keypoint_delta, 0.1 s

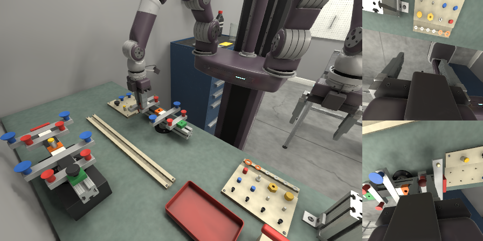R -165 390 626, 1 100 0, -76 1 65, 21. L 380 282 354, 0 100 -1, -75 1 66, 94. Base. Camera 501, 2 61 79, 100 -3 0

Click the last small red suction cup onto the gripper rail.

R500507500485500514516499486 L500500500 B500500500
